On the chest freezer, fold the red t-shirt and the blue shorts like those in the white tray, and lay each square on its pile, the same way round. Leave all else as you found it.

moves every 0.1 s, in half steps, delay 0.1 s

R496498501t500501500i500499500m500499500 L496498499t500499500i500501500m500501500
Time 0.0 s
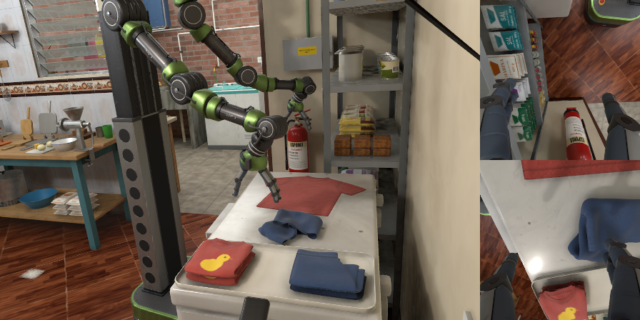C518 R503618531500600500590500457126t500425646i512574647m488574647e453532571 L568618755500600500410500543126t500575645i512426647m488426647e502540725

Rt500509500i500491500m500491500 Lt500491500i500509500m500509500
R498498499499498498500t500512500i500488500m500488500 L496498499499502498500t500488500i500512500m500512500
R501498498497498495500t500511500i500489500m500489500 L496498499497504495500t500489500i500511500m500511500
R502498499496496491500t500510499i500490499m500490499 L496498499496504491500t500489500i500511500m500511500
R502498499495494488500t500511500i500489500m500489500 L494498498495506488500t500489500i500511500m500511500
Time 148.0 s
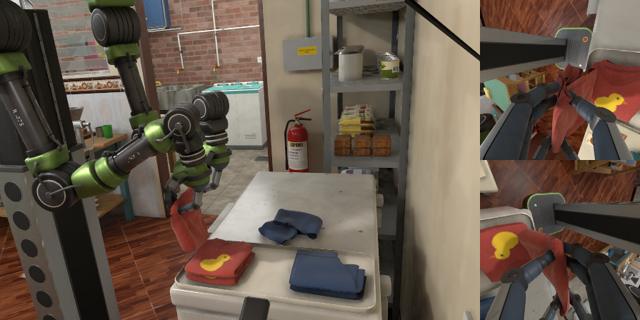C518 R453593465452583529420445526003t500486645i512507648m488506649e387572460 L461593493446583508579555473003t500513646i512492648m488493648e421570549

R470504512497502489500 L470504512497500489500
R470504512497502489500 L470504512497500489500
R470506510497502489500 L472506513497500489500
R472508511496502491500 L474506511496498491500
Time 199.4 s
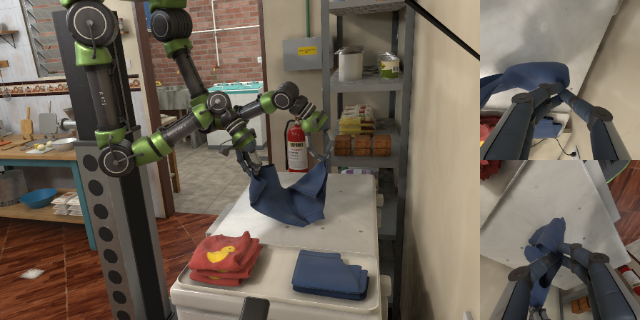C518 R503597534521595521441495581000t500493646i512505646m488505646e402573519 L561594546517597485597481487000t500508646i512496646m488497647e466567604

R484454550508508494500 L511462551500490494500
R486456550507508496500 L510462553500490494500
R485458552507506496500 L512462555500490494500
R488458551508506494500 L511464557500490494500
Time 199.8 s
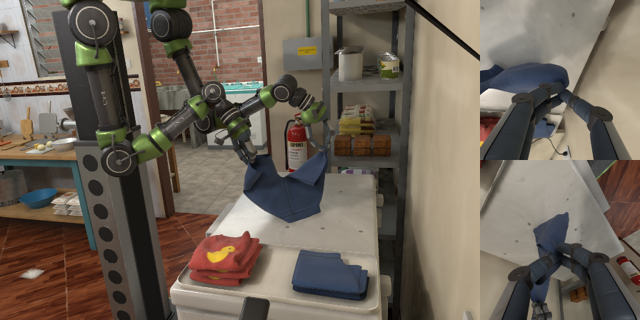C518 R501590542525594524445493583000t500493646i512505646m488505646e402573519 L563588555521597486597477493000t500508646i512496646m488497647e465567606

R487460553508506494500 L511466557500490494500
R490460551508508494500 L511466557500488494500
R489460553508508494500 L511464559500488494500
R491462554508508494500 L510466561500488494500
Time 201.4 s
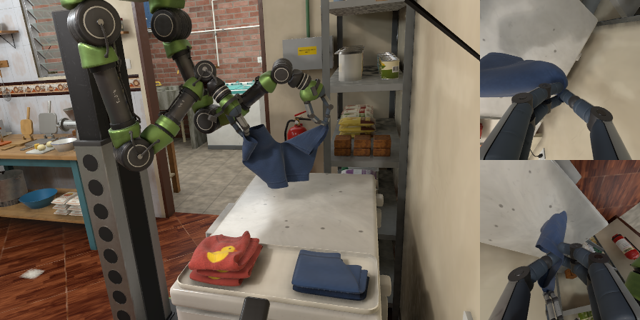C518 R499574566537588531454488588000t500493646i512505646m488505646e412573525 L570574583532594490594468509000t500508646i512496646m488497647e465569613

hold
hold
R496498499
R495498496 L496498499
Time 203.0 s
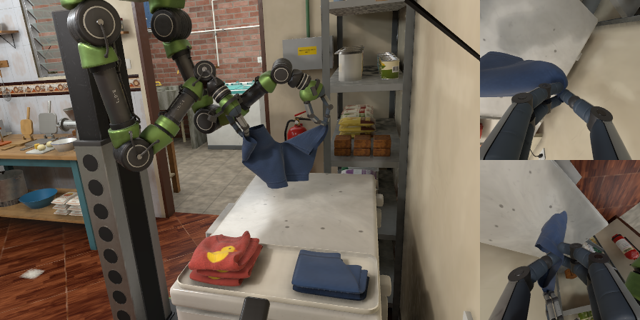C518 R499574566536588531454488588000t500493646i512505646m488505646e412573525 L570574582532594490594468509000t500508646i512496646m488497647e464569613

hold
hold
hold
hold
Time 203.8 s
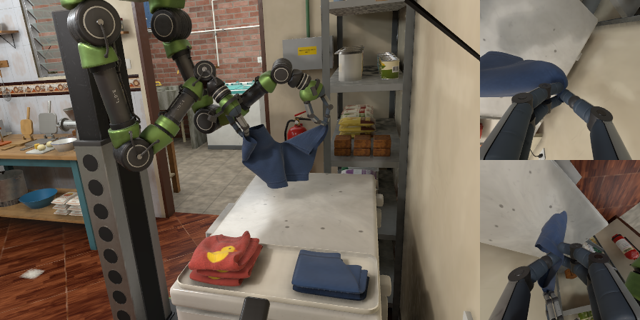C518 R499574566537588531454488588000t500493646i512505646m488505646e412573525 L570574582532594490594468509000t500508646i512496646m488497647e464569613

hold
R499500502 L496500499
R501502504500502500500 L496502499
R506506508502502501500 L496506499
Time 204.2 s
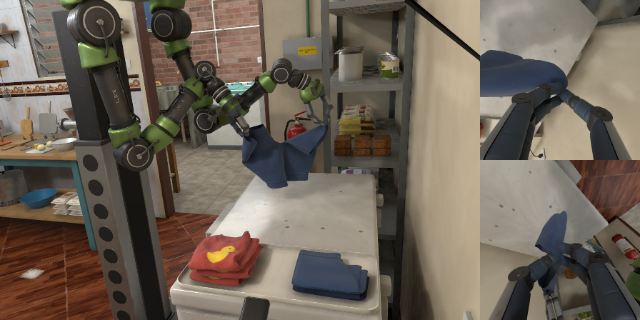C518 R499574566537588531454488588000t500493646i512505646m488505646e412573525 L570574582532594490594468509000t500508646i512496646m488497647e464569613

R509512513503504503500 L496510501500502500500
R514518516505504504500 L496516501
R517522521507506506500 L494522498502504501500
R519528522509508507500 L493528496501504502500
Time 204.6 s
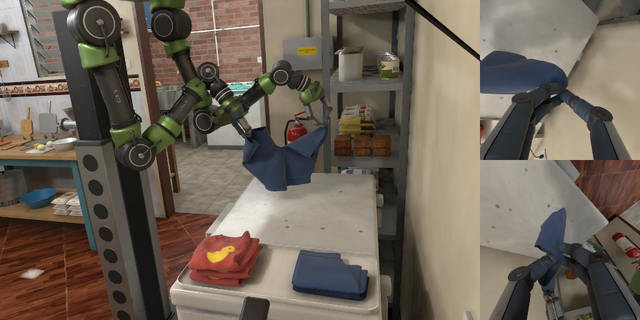C518 R501576568536588532456486589000t500493646i512505646m488505646e413573526 L569576582532594490595469509000t500508646i512496646m488497647e463569614

R521532520510510507500 L491532493503506503500
R519536514510510507500 L492536492503506503500
R513536506510510509500 L493536488503506503500
R505538495508508508500 L493538479503506505500
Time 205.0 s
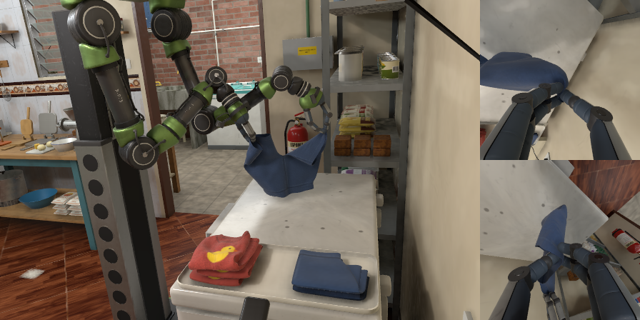C518 R504581571534587535461479590000t500493646i512505646m488505646e415572527 L569581582530595490595470505000t500508646i512496646m488497647e462570614

R500536485506508508500 L492536471501506504500
R494538476506506508500 L491536458501506504500
R493536467506506508500 L489536449501506504500
R488536461507506506500 L488534440501506504500
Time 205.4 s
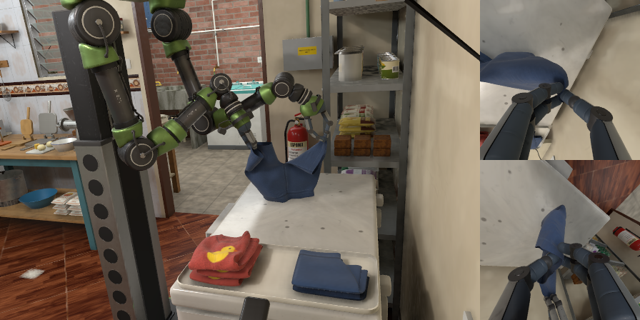C518 R505588569531588537466474590000t500493646i512505646m488505646e415572526 L568588577527596490596473502000t500508646i512496646m488497647e461570614

R485536458507506506500 L487534436501508504500
R483536456504508507500 L487534434501508504500
R485534456504508507500 L487534434501506504500
R485536458504506507500 L486536438499506504500
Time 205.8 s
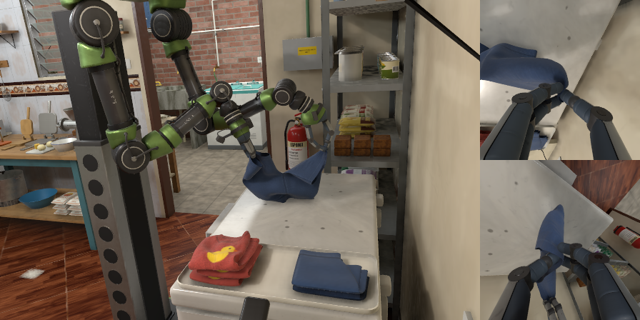C518 R503594562529587539470469591000t500493646i512505646m488505646e410573523 L566594567524596490597475498000t500508646i512496646m488497647e462569611

R486536461504506507500 L487536442499506504500
R485536465504504507500 L486536446499506502500
R487534465504504507500 L487534449499506502500
R487536465502502507500 L487534451499506502500
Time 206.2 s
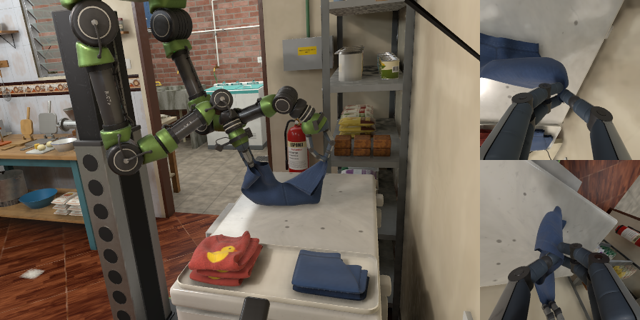C518 R501599556527588540475466591000t500493646i512505646m488505646e406573520 L564600557522597489597477495000t500508646i512496646m488497647e462569608

R487536465502502507500 L487534451499508502500
R488536468502502507500 L486534453499508502500
R488536468502502507500 L486534453499508502500
R488536468502502507500 L486534453
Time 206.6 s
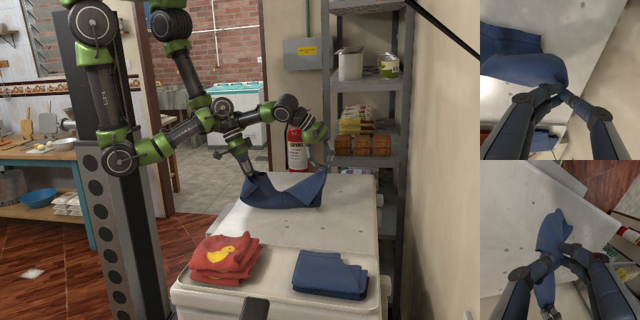C518 R499605551523588542477463590000t500493646i512505646m488505646e403573519 L562606549520597488597478491000t500508646i512496646m488497647e463568606

R486534467502502507500 L486536453500506500500
R486534467502504507500 L486536453500506500500
R487534465502504507500 L486536454499508502500
R486536467502502507500 L486534454
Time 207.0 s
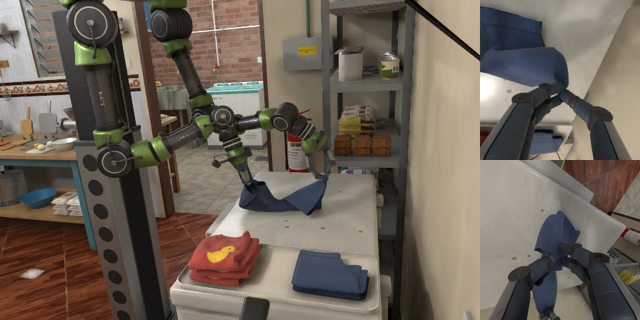C518 R497611545520588543480461590000t500493646i512505646m488505646e400573518 L560612541520597488597479487000t500508646i512496646m488497647e464567603

R488536468502502507500 L486534454499506502500
R488536468502502507500 L486534454500506500500
R488536468502504507500 L484536452498506499500
R486536467500504506500 L484536452498506499500
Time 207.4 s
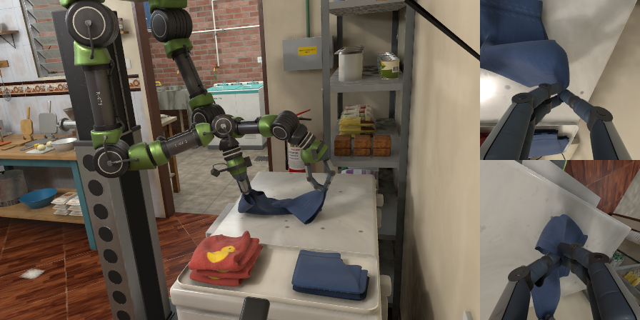C518 R495617540517588544483459590000t500493646i512505646m488505646e398573518 L558617534518597487597480484000t500508646i512496646m488497647e465566600

R486536469500504506500 L484536452498506501500
R486538467500504506500 L484536452498506501500
R486538467500504506500 L484538452498506501500
R486538467500504506500 L484536452496506499500
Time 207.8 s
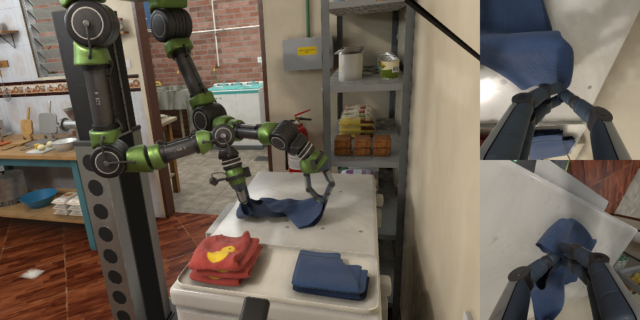C518 R493624534515589544486458590000t500493646i512505646m488505646e397573518 L556624526517597485596480481000t500508646i512496646m488497647e466565597

R486536469500504508500 L484536454496506499500
R488536470500504508500 L485536456496506499500
R489536472500504506500 L485534456498506499500
R489536472500504506500 L486534461498506499500
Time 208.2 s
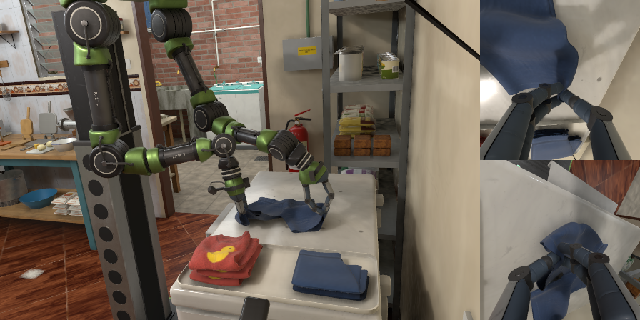C518 R491630529512589544490457590000t500494646i512505646m488505646e396573519 L554630518517597483595479478000t500508646i512496646m488497647e468563593

R489534474500504506500 L487534463498506499500
R489532474498504506500 L486532467
R491528479498504506500 L489530472498504499500
R491526481 L490524476498504501500
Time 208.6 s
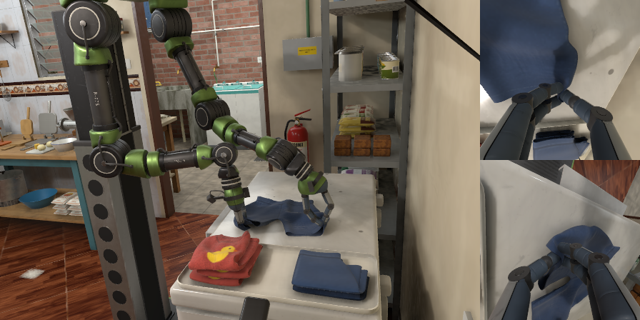C518 R490636525510589544493456590000t500494646i512505646m488505646e397573519 L552636512517597482595479476000t500508646i512496646m488497647e470560588

R494522486499502504500 L491522481498504501500
R493518488 L494516484
R496514491499502502500 L494514490498502499500
R496510493 L496508493
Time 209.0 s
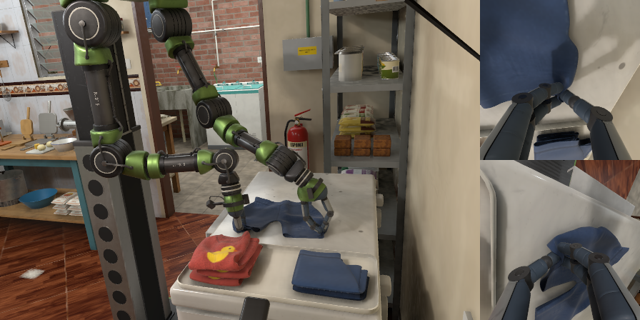C518 R489639522509590544495457590000t500494646i512505646m488505646e397573519 L551639508516597481594480474000t500508646i512496646m488497647e472558584

R497506497 L497504497
hold
hold
hold
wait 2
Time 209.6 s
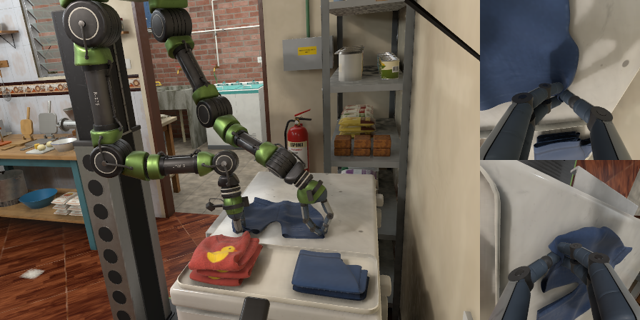C518 R489640521508590544496457590000t500494646i512505646m488505646e397573519 L550640507516597480594479474000t500508646i512496646m488497647e472557583

R499500504 L501500504
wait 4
R499496502t500513493i500492496m500491495 L499498502t500486493i500508496m500510495
R499494504t500500498i500504499m500503499 L502498501t500499497i500496499m500497498
R498492506t500485500i500516501m500515500 L504498501t500514499i500483500m500487499
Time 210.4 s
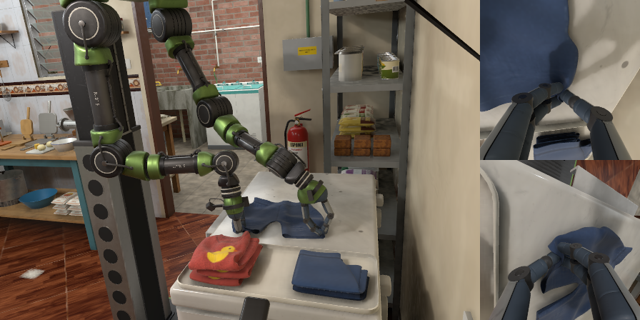C518 R489641521508590544496457590000t500494646i512505646m488505646e397573519 L551640507516597480594479474000t500508646i512496646m488497647e472557583

R498492506t500479500i500520501m500521500 L506498500t500519500i500479501m500477500
R498492506t500479501i500519501m500520501 L506496500t500520500i500480501m500477500
R498492506t500489500i500510500m500512500 L506494500t500510500i500489500m500486500
R498494506t500497500m500504500 Lt500503500i500495500
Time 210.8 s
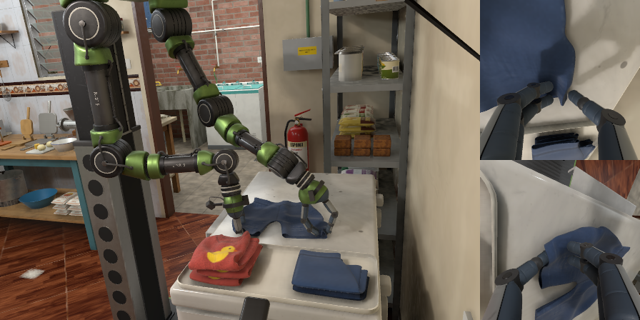C518 R489639522508590544496457590029t500476645i512522647m488522646e397573519 L552641507516597480594479474028t500524645i512478647m488479646e473556583

R499494504 L502496501
R499494502
R499494502 L499494502
R499490502 L498490501
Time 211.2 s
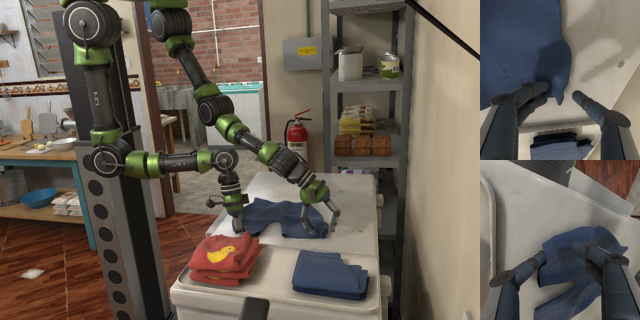C518 R489639522508590544496457590036t500473645i512526646m488526646e397573519 L552640507516597480594479474037t500527645i512474646m488474646e474555582

R498486501 L498484501
R498480501 L498476501
R498478501 L499470502
R499474502 L499466502
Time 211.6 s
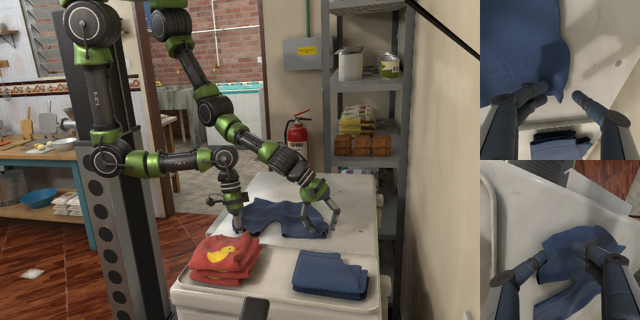C518 R489637522508590544496457590036t500473645i512526646m488526646e397573519 L552638507516597480594479474036t500527645i512474646m488474646e473556583

R499470502 L499464504
R499468502 L498462501
R499468502 L497462503502500501500
R498468501498496499500 L496462505501500502500
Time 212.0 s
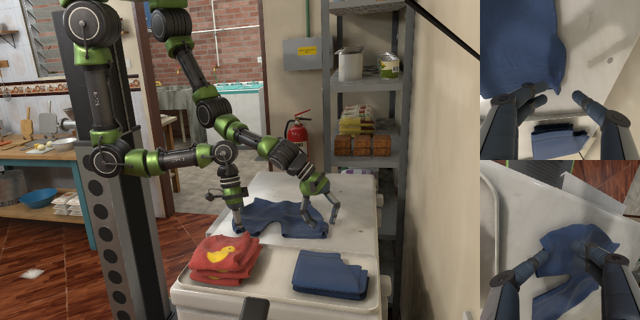C518 R489632522509590544496457590036t500473645i512526646m488526646e397573519 L552633507516597480594479474036t500527645i512474646m488474646e472558585

R499468502494490498500 L495462511503500505500
R501468502491482495500 L494464521502498507500
R503468505490476493500 L492464529504498507500
R505468505488474492500 L489464539504498507500
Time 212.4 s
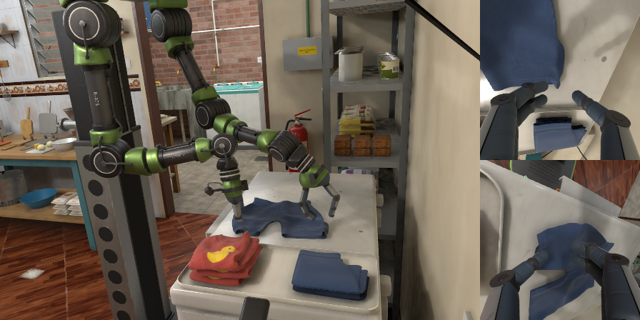C518 R489627522507591542492459591036t500473645i512526646m488526646e397573519 L552627508514597481595481474036t500527645i512474646m488474646e470559587

R505470505488472492500 L485464546504498507500
R509470507488472492500 L482466555504498507500
R510470507488472492500 L480466563502498509500
R512470510488472492500 L478468573504498509500
